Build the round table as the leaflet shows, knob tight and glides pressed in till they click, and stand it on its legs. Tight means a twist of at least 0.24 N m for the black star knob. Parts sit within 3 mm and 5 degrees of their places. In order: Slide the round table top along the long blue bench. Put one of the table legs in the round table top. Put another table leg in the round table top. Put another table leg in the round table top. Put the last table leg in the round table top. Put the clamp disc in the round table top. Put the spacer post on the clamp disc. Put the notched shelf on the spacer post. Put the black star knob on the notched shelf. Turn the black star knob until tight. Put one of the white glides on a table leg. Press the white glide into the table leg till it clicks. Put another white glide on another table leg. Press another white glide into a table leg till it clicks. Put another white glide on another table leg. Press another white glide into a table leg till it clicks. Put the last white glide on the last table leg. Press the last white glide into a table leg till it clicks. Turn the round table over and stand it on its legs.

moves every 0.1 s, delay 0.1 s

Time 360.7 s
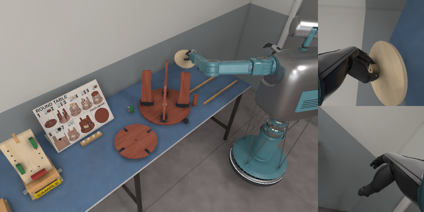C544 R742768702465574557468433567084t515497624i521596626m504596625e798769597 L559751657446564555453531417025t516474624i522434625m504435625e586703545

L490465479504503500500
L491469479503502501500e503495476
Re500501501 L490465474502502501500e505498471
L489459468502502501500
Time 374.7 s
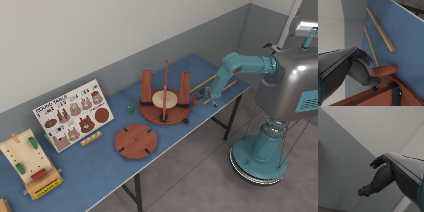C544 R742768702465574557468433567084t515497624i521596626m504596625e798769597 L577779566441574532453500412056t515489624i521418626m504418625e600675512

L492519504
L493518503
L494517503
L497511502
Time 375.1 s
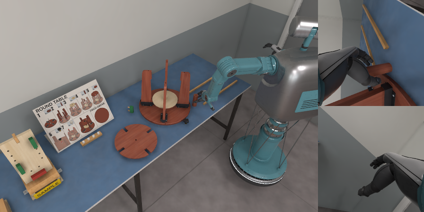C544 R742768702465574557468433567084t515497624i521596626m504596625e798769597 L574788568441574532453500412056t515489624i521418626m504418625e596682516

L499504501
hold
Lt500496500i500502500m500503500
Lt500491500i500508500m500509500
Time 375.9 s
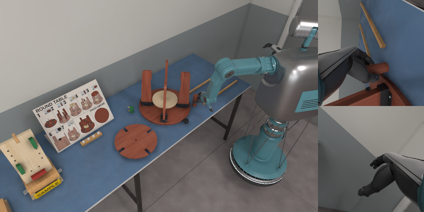C544 R742768702465574557468433567084t515497624i521596626m504596625e798769597 L574790568441574532453500412030t515476625i521430626m504432626e595683516

Lt500499499i500503499m500501499
Lt501491497i500507497m500502498
Lt502483495i499512497m500505498
Lt502478494i499515496m500506498
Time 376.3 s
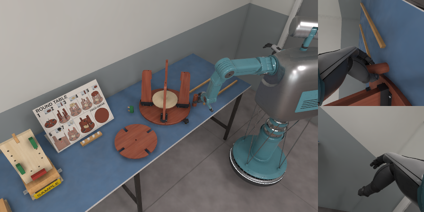C544 R742768702465574557468433567084t515497624i521596626m504596625e798769597 L574790568441574532453500412026t515475624i521432625m504434625e595683516

Lt502479494
Lt502479494i499516495m501507498
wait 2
L500497500
L500493500
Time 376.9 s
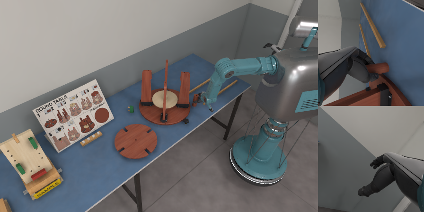C544 R742768702465574557468433567084t515497624i521596626m504596625e798769597 L574789568441574532453500412025t515474624i521433626m504435625e595683516

L500482500
L499471501500499501500e514477487
L493462506501497503500e518475484
L486458512503494506500
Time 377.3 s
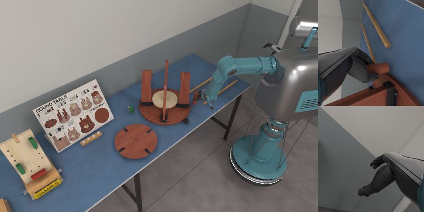C544 R742768702465574557468433567084t515497624i521596626m504596625e798769597 L573783568440574531453500412025t515474624i521433626m504435625e598677513

L480457517503492508500
L476457520504491510500
L475456520504490510500
L474456519504490511500
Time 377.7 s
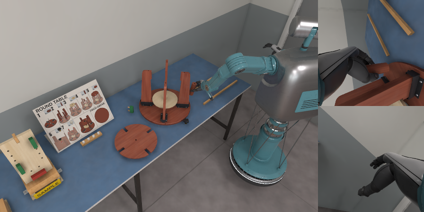C544 R742768702465574557468433567084t515497624i521596626m504596625e798769597 L565765575430566527463499407025t515474624i521433626m504435625e606669507

L474456516504489511500
L472456513504489511500
L471455508503489511500
L470455503503489511500e508477515
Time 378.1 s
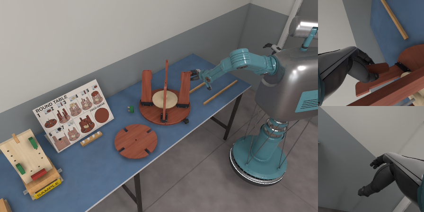C544 R742768702465574557468433567084t515497624i521596626m504596625e798769597 L552743582416551517480499402025t515474624i521433626m504435625e609659511

L471455499503489510500e509478513
L470456495503489510500e510480511
L469456492503488511500
L468457492503487511500
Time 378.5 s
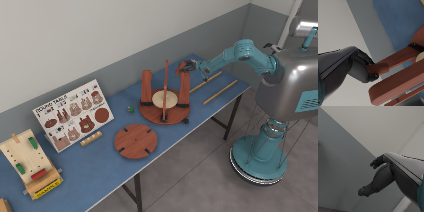C544 R742768702465574557468433567084t515497624i521596626m504596625e798769597 L541726581409540506494501400025t515474624i521433626m504435625e613652515

L467457494504485512500
L467461496504483512500
L470473504502480507500e493493531
L476487511499479499500e490495536
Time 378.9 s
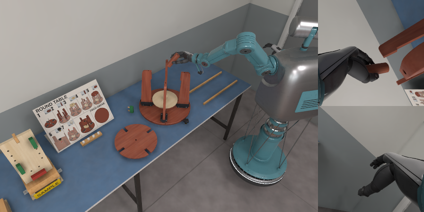C544 R742768702465574557468433567084t515497624i521596626m504596625e798769597 L525706577404523484518507402025t515474624i521433626m504435625e613646526

L483499511494486487500e496493530
L489504506492496478500e505490521
L494505499494508475500e508492507
L497506494497515476500e505497496
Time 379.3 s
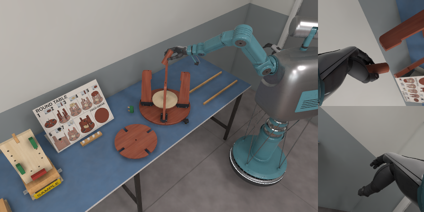C544 R742768702465574557468433567084t515497624i521596626m504596625e798769597 L519706580414540468532493406025t515474624i521433626m504435625e614643535

L499511487500520480500e497508478
L500516482502524483500e489521465
L499522477503526485500e484533459
L498526473504526486500
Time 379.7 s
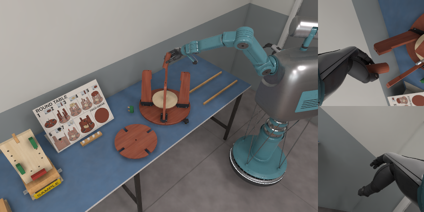C544 R742768702465574557468433567084t515497624i521596626m504596625e798769597 L518711576421560489505488401025t515474624i521433626m504435625e612646527

L498529473506526488500
L498531474506524490500
L498531482504516493500
L499528492502508496500
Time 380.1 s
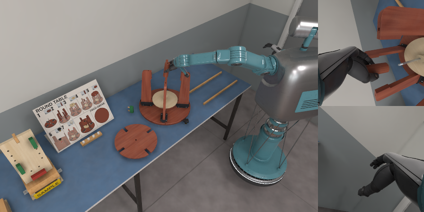C544 R742768702465574557468433567084t515497624i521596626m504596625e798769597 L518725565436573524464499407025t515474624i521433626m504435625e602669514

L500517498500503498500
hold
L501501500
hold
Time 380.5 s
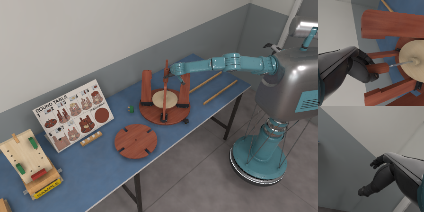C544 R742768702465574557468433567084t515497624i521596626m504596625e798769597 L518731564439574527460500409025t515474624i521433626m504435625e600672515

hold
L500500500500500499500
L499502500499500497500
L498504500499500496500
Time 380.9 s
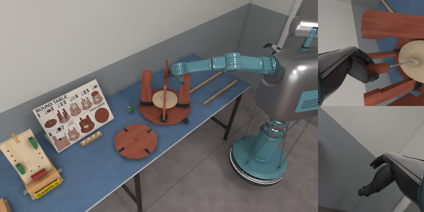C544 R742768702465574557468433567084t515497624i521596626m504596625e798769597 L518731564440576527460500408025t515474624i521433626m504435625e599672515

L498505501
L499505501
L500506500
L500506499
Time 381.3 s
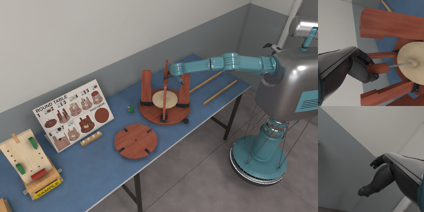C544 R742768702465574557468433567084t515497624i521596626m504596625e798769597 L517733564442577526460501408025t515474624i521433626m504435625e598673516

L501505500
L501505500
L500505500
L500505500
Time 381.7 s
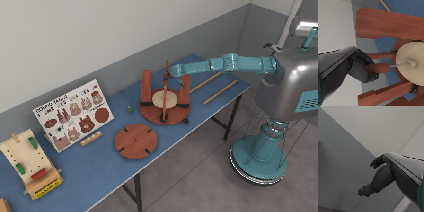C544 R742768702465574557468433567084t515497624i521596626m504596625e798769597 L518736564442577526460501408025t515474624i521433626m504435625e598674516

L500505500
L500505500
L500505500
L500504500
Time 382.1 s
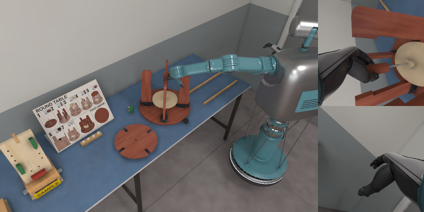C544 R742768702465574557468433567084t515497624i521596626m504596625e798769597 L518738564442577526460501408025t515474624i521433626m504435625e598675516

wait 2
L500500500
hold
L500501500
L500504500
L500509500500500499500
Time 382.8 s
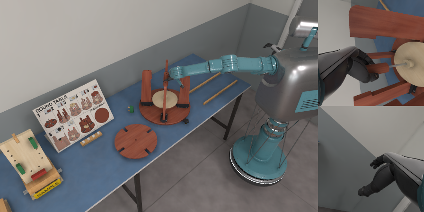C544 R742768702465574557468433567084t515497624i521596626m504596625e798769597 L518739564442577526460501408025t515474624i521433626m504435625e597676516

L500515500
L500520500
L500523501
L500524500
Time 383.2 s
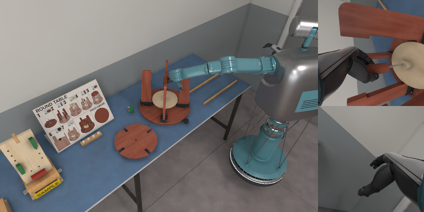C544 R742768702465574557468433567084t515497624i521596626m504596625e798769597 L518746564443578526460501408025t515474624i521433626m504435625e596680517

L500525500
L500525500
L500525500
L500524500t501479494
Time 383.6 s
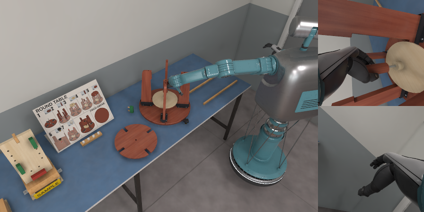C544 R742768702465574557468433567084t515497624i521596626m504596625e798769597 L518757564443578526460501408025t515474624i521433626m504435625e594686518

L500517500
L500510500
L500506499
L500506500
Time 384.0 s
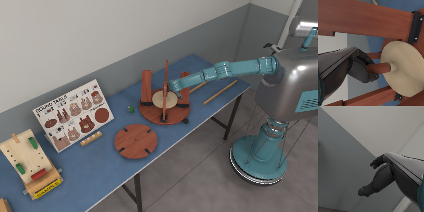C544 R742768702465574557468433567084t515497624i521596626m504596625e798769597 L517763564443577526460501408025t515474624i521433626m504435625e593689519

hold
hold
hold
Lt500489498i500508498m500503499
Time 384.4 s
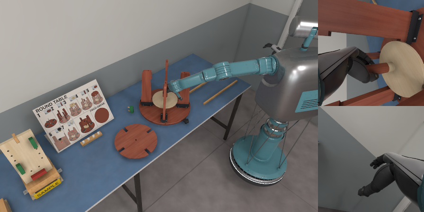C544 R742768702465574557468433567084t515497624i521596626m504596625e798769597 L517764564443578526460501408025t515474624i521433626m504435625e592690520

Lt500501500i500501500m500501500
Li500499500m500499500
Lt500501500i500498500m500498500
Lt500501500i500498500m500497500
Lt500502500i500497500m500497500
Lt500508500i500492500m500490500
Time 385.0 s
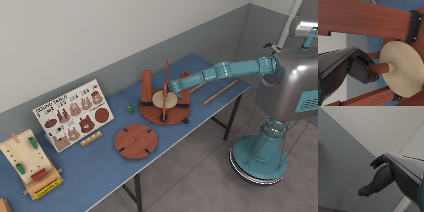C544 R742768702465574557468433567084t515497624i521596626m504596625e798769597 L517764564443578526460501408030t515477625i521430626m504433625e592690520

Li500492500m500490500
Lm500492500
Lt501502500
hold
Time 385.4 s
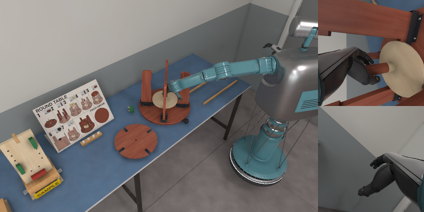C544 R742768702465574557468433567084t515497624i521596626m504596625e798769597 L517764564443578526460501408046t514484625i521422626m504423626e592690520

hold
R499498498496500501500t500504500i500497499m500496500 L500496500
R496495494489499503500 L500488500
R492492491483499505500t500502500i500501500m500499500 L500475499
R490490488481500505500t500507501i500497501m500497501 L500460499
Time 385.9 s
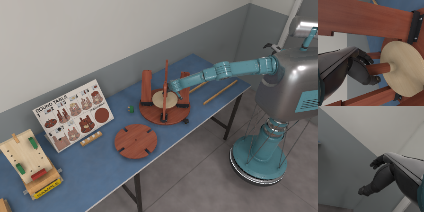C544 R741767700462579549469440574077t515501624i521593625m504593625e796769599 L517761565443578526460501408048t515485625i521422626m504422626e593687518

R487491485481502504500t500501500i500498500m500499500 L501451501t500505500i500495500m500496500
R485492482481504504500 L503448503501501499500t500510500i500490500m500490500
R481494479482507504500e481500506 L509450508501503495500t500513500i500488500m500488500
R478496476483509504500e487499506 L519453516502505491500
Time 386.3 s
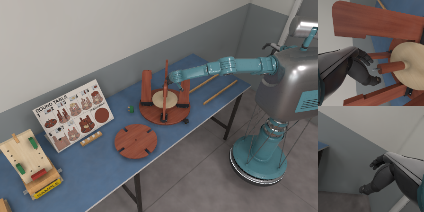C544 R736764694458586530475458587074t515503625i521592625m504592625e791768602 L518743565443578526460501408057t515489625i521417626m504417626e596678517

R475499473484510504500e492499504 L526459525502507488500
R474503471485511504500e492500502 L528464533503508487500
R473507468486513504500e493501499 L528471538504508487500m500499500
R472512465488514505500e496502496 L528477541504508487500
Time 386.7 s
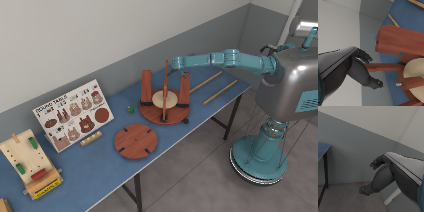C544 R726764682456589516490478597075t515502624i521592625m504592625e786768604 L528726575458585533453510413074t515498625i521409626m504409626e599668520

R472517462489515507500e499504492 L531482541505507486500
R473522461491515508500e501505488 L536486539505507485500
R474526460492515509500e503505485 L540488535505506485500
R476529458493515510500e504505483 L544490531505506485500
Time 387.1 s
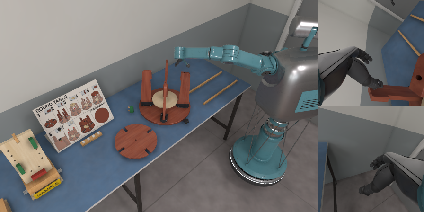C544 R714770667451587512513493599075t515502624i521592625m504592625e785770600 L542718592479589541448525419075t515499625i521409626m504408626e598666525

R483524467495512508500e504504487 L546492528505506485500
R492512484e502502494 L548492526505505484500
R498503496e501500499 L548492525504505484500
L549493524504506484500
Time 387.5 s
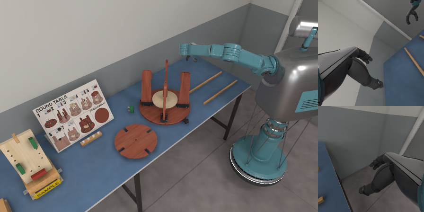C544 R707779654445582515529502596075t515502624i521592625m504592625e786772595 L565714606505588548450544426075t515499625i521409626m504408626e600663524

L550494523504506484500
L550494522505505484500
R500500501 L550493521504505484500
L550492521504505485500
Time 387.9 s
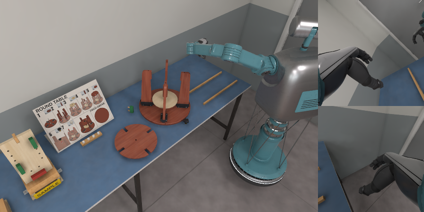C544 R707779654445582514529502596075t515502624i521592625m504592625e786771595 L584711614525582551455557431075t515499625i521409626m504408626e600663523

L539494516503504488500
L520497508
L505500502501501498500
hold
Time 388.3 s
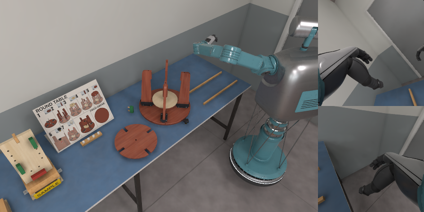C544 R707779654445582514529502596075t515502624i521592625m504592625e786771595 L600708621541575553461566436075t515499625i521409626m504408626e599666523

L499500500
hold
hold
B499501500
B498504500
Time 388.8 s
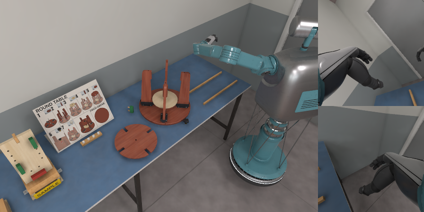C544 R707779654445582514529503596075t515502624i521592625m504592625e786771595 L600708621541574553461567436075t515499625i521409626m504408626e599666523

B496508500
B493512500
B491515500
B489519500
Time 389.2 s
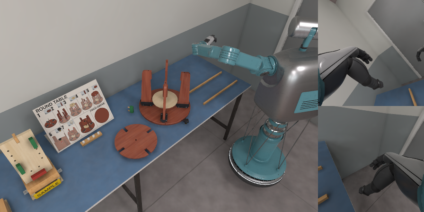C544 R703779651445582514529503596075t515502624i521592625m504592625e782771591 L597708618541574553461567436075t515499625i521409626m504408626e595666519

B487523500
B485527500
B483530500
B480533500
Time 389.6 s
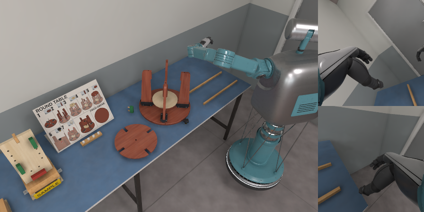C544 R694779643445582514529503596075t515502624i521592625m504592625e772771583 L588708610541574553461567436075t515499625i521409626m504408626e585666511

B478537500
B477540500
B476543500
B474546500
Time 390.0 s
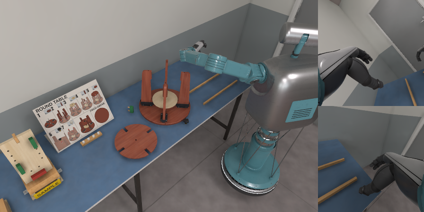C544 R682779632445582514529502596075t515502624i521592625m504592625e762771573 L576708599541574553461567436075t515499625i521409626m504408626e574666501

B472548500
B470551499
B469553499
B468556500
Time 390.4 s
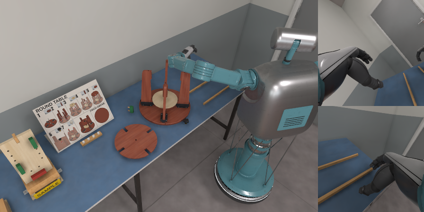C544 R661779613445582514529503596075t515502624i521592625m504592625e738771552 L555708580541574553461567436075t515499625i521409626m504408626e551666480

B467557500
B466559500
B465561500
B464562500
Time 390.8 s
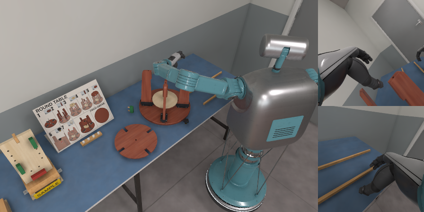C544 R639779594445582514529503596075t515502624i521592625m504592625e716771532 L533708560541574553461567436075t515499625i521409626m504408626e528666460

B464563500
B463563500
B463564500
B463564500
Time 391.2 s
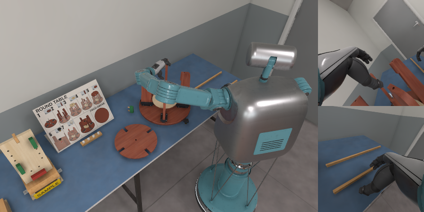C544 R615779572445582514529503596075t515502624i521592625m504592625e692771510 L509708539541574553461567436075t515499625i521409626m504408626e504666439

B463564500
B463564500
B463564500
B463564499
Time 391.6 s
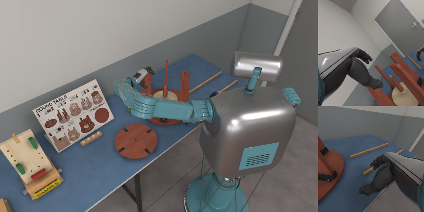C544 R594779553445582514529502596075t515502624i521592625m504592625e674771494 L488708520541574553461567436075t515499625i521409626m504408626e486666422

B464563499
B465561500
B466559500
B466558500
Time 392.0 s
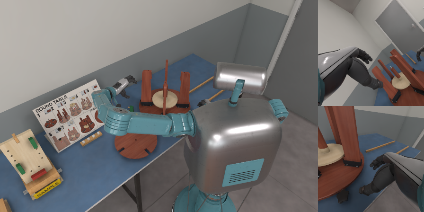C544 R570779531445582515529502596075t515502624i521592625m504592625e650771472 L464708499541574553461567437075t515499625i521409626m504408626e462666401

B467556500
B469554500
B470552500
B471550500
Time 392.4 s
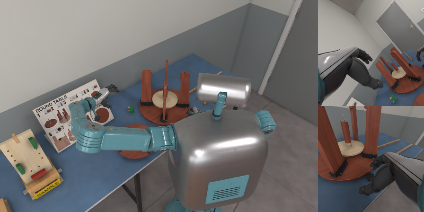C544 R547779510445582515529502596075t515502624i521592625m504592625e624771449 L440708477541574553461567437075t515499625i521409626m504408626e436666377

B473547500
B475544500
B476542500
B478539500
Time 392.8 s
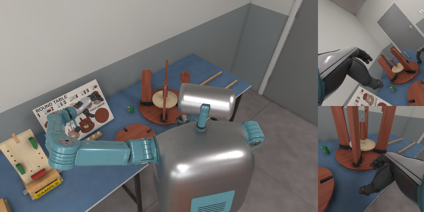C544 R529779494445582515529502596075t515502624i521592625m504592625e607771433 L422708462541574553461567437075t515499625i521409626m504408626e419666362

B480535500
B482531500
B483528500
B485525500
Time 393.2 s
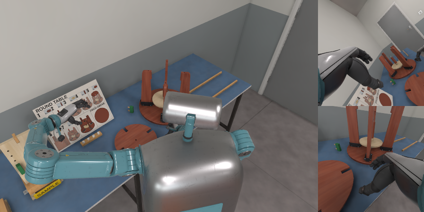C544 R517779484445582515529502596075t515502624i521592625m504592625e597771425 L411708451541574553461567437075t515499625i521409626m504408626e409666354

B488521500
B491517500
B493513500
B494509500
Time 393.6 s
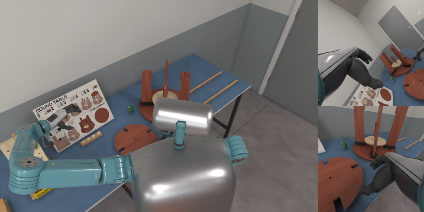C544 R509779477445582515529502596075t515502624i521592625m504592625e589771417 L402708444541574553461567437075t515499625i521409626m504408626e401666346

B496505500
hold
hold
hold
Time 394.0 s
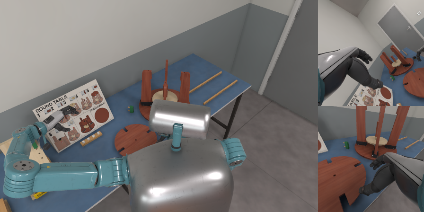C544 R507779474445582515529502596075t515502624i521592625m504592625e587771415 L400708442541574553461567437075t515499625i521409626m504408626e399666344

hold
R498509496 L511518508498496498500
R497518494 L523537517497491497500
R498524495 L529546521496489496500
